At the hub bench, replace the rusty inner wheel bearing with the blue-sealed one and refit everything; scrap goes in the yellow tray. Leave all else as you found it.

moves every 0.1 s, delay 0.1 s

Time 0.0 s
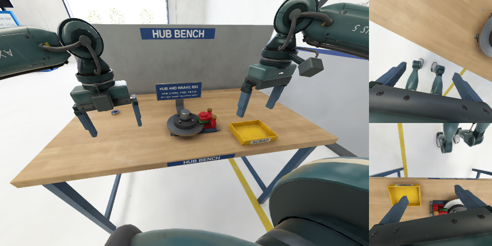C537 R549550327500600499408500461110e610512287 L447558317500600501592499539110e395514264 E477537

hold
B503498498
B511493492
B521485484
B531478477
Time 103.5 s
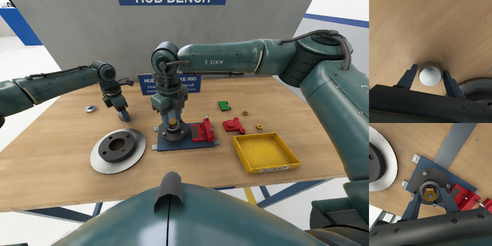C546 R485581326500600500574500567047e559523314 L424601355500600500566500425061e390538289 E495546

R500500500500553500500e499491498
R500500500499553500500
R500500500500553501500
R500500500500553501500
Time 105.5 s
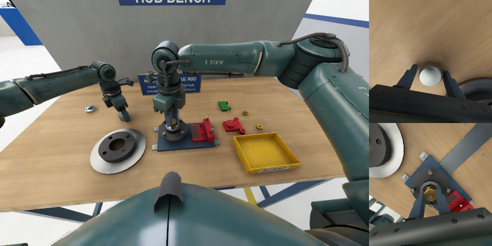C546 R485581326499600499536501593026e559525314 L424601355500600500566500425061e391538289 E495546

R502500500501447499500
R502500500502447499500
R502501500502447499500
R502501500502447499500
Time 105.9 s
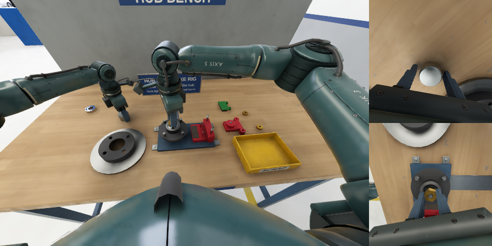C546 R485581325499600499458501591026e559527314 L424601355500600500566500425061e391538289 E495546

R502501500502447500500
R501501501502447500500e500500500
R501501501502447500500
R501501501502447500500
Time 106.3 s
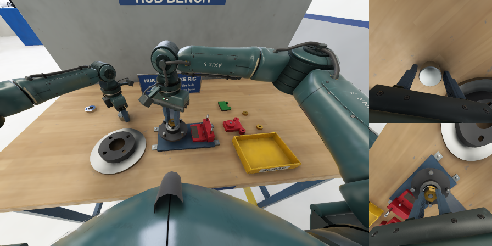C546 R485581325500600498409501542026e559528315 L424601355500600500566500425061e391538289 E495546

R501501501502447500500
R501501501502448500500
R501501501502448501500
R501501501501447501500
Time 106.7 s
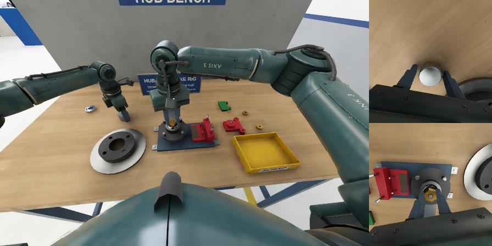C546 R485581326501600499411500455026e559530315 L424601355500600500566500425061e391538289 E495546

R501501501501447500500
R501501500501451500500 L500500500
R500501500501469501500
hold
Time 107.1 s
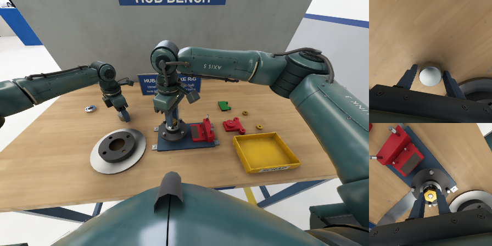C546 R485581326500600499465500406026e559531315 L424601355500600500566500425061e391538289 E495546

hold
hold
R500501500500522501521
R500501500500545501500
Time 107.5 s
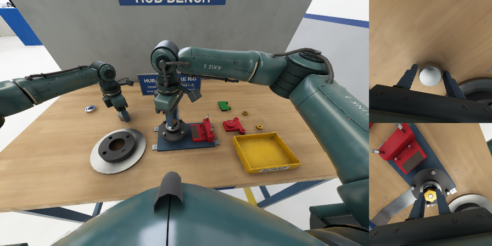C546 R485581326500600500469500405026e559532315 L424601355500600500566500425061e391538289 E495546

R500500501501553501500
R500499500501553500500e502493499
R500500500500553500500
R500500500500553501500
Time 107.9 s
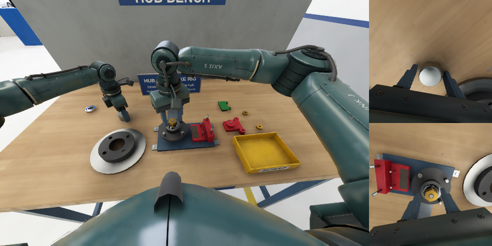C546 R485581326500600500409500459047e559530315 L424601355500600500566500425061e390538289 E495546

R500500500500553501500
R500500500500553501500
R500500500500553500500
R500500500500553500500e500493499
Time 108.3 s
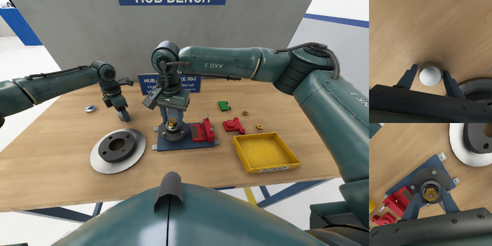C546 R485581326500600500408500538047e559529315 L424601355500600500566500425061e390538289 E495546

R500500500500553501500
R500500500500553501500
R500500500500552500500
R499500500500552500500
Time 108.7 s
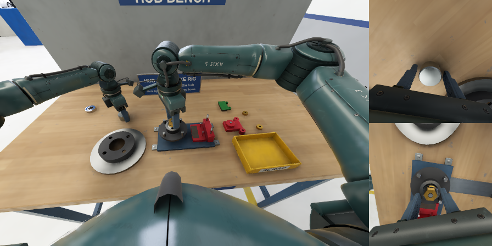C546 R485581326500600500454500589047e559527314 L424601355500600500566500425061e390538289 E495546

R500500500500553501500
R500500500500553501500
R500499500500553501500e499493499
R500499500500553501500
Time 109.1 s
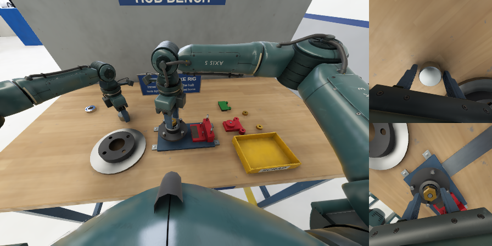C546 R485581326500600500532500595047e559525314 L424601355500600500566500425061e390538289 E495546

R500500500500553500500
R500501500499553500500
R500500500500553501500e499491498
R500500500500553501500
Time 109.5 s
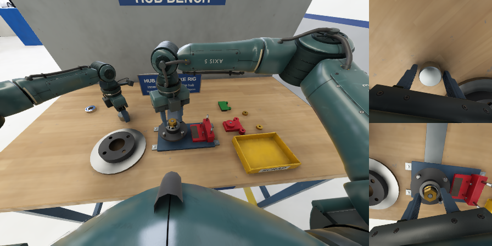C546 R485581326500600500594500533047e559522313 L424601355500600500566500425061e390538289 E495546

R500499500500553500500
R500500500500553500500
R500500500500552501500
R500500500500549501468
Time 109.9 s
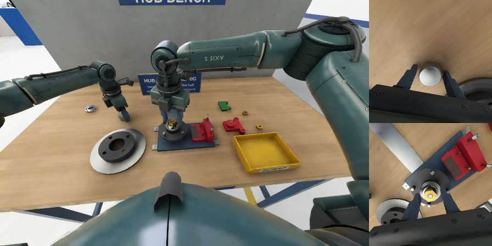C546 R485581326500600500589500455047e559519313 L424601355500600500566500425061e390538289 E495546

R500500500500531500500
R500500500500507500500
R500500500500479500500
R501500500500457499500
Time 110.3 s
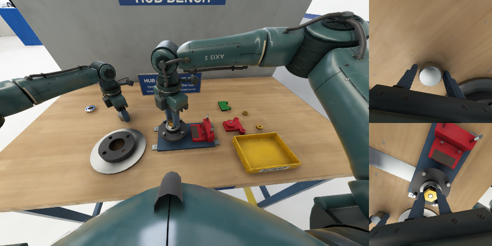C546 R485581326500600500571500430027e559517312 L424601355500600500566500425061e391538289 E495546

R501500500500448499500
R501499500500447499500
R501499500500447499500
R501499500500447499500e500503501
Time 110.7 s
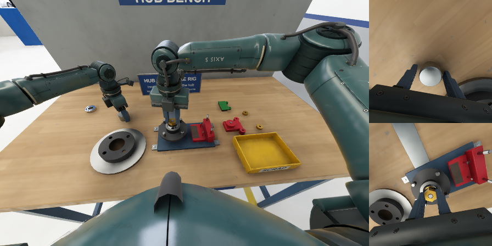C546 R485581326499600500599501490026e559520313 L424601355500600500566500425061e391538289 E495546

R501499500500447499500
R501499500501447499500
R501499500501448499500
R501499500501448499500
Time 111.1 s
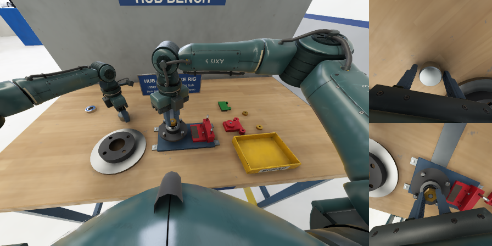C546 R485581326499600499570501572026e559523314 L424601355500600500566500425061e391538289 E495546

R501499500501447499500
R502499500502447499500
R502498500502447499500
R502498500502447499500
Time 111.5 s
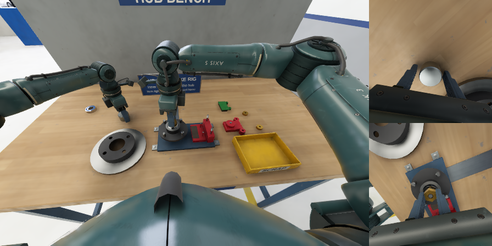C546 R485581325499600499497501600026e560526314 L424601355500600500566500425061e391538289 E495546

R501498500502447499500
R501498500502447499500
R501498500502447499500
R501498501502447500500
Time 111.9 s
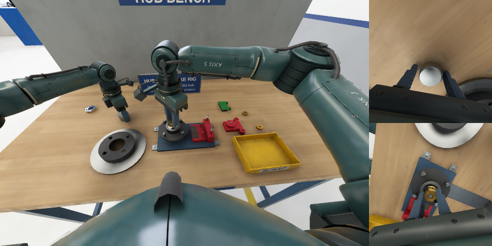C546 R485581325500600498426501567026e559528314 L424601355500600500566500425061e391538289 E495546

R501498501502447500500
R501498501502447500500
R501497501502447501500
R501497501502447501500
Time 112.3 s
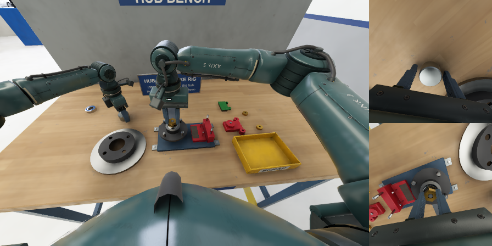C546 R485581325501600498400501492026e559530315 L424601355500600500566500425061e391538289 E495546

R501497501502447501500
R501497501501447501500e504498499
R501497500501448501500
R501497500501451501500
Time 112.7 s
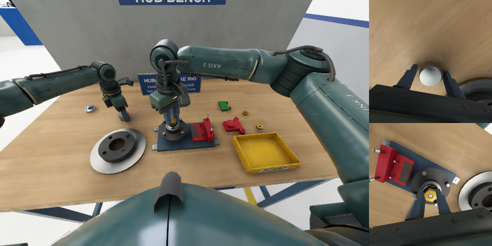C546 R485580325501600499436500423026e559530315 L424601355500600500566500425061e391538289 E495546

R500497500501469501500
hold
hold
hold
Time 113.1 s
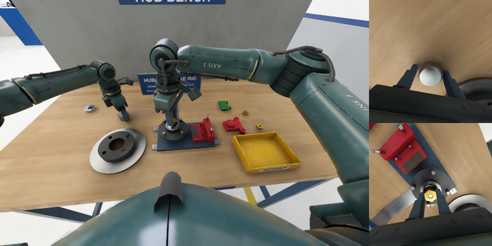C546 R485580325501600500469500405026e559531315 L424600355500600500566500425061e391538289 E495546

R500500500500500500500
hold
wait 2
R500499500500524501521
R500498500501547502500
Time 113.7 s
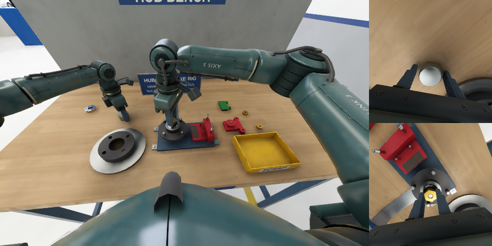C546 R485580326501600500469500405026e558531315 L424600355500600500566500425061e390538289 E495546

R500498500501554501500
R501499500500555500500
R500500500499555501500
R500500500500555501500
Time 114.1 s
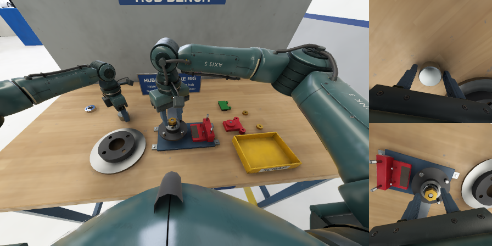C546 R485580326500600500417500444047e559530315 L424600355500600500566500425061e390538289 E495546

R500500500500555500500e500493499
R500500500500555500500
R500501500500555501500
R500501500500555501500
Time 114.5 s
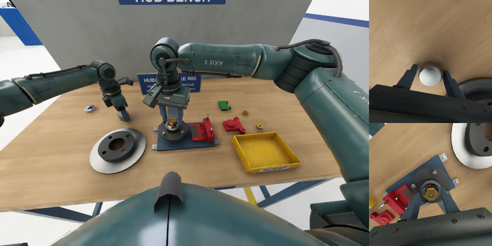C546 R485579326500600500403500524047e559527314 L424600355500600500566500425061e390538289 E495546

R500500500500555501500
R499500500500555500500
R500500500500555500500
R500500500500555501500e499493499
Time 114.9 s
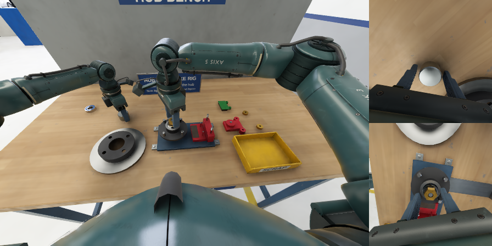C546 R485580326500600500462500593047e559526314 L424600355500600500566500425061e390538289 E495546

R500500500500555501500
R500500500500555501500
R500501500500555501500
R501501500499555500500
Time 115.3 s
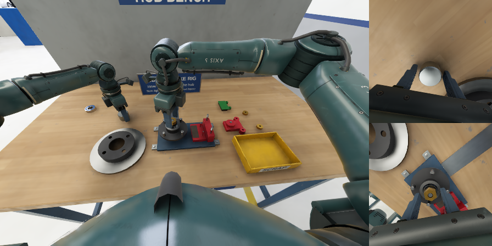C546 R485580326500600500534500594047e559523314 L424600355500600500566500425061e390538289 E495546

R500500500499555500500e499491498
R499500500500551501468
R500500500500532500500
R501500501500507500500
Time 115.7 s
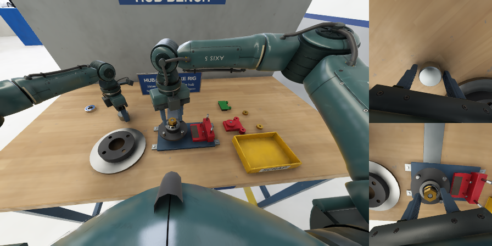C546 R485580326500600500595500530045e559520313 L424600355500600500566500425061e390538289 E495546

R500500500500478500500
R501500501501456499500
R501500500501447499500
R501500500500445499500
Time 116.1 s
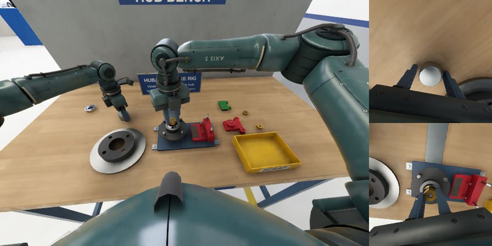C546 R485580326500600500585500553026e559521313 L424600355500600500566500425061e390538289 E495546

R501499500501444499500
R501499500501445499500
R501499500501445499500
R501499500501445499500
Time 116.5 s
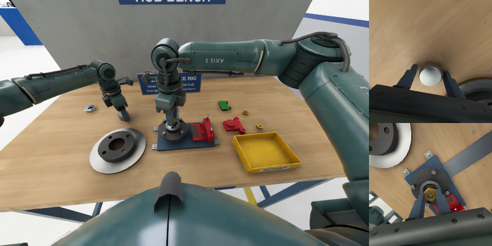C546 R485580325499600499518501598026e560525314 L424600355500600500566500425061e390538289 E495546

R501499500501445499500
R501499500501445499500
R501498500502445499500e499499500
R501498500502445499500
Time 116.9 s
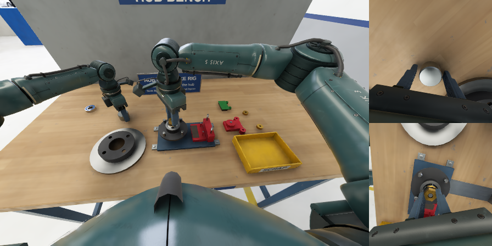C546 R485580326500600499439501579026e559527314 L424600355500600500566500425061e391538289 E495546

R501498500502445500500
R501498500502445500500
R501498500502445500500
R501498500502445500500
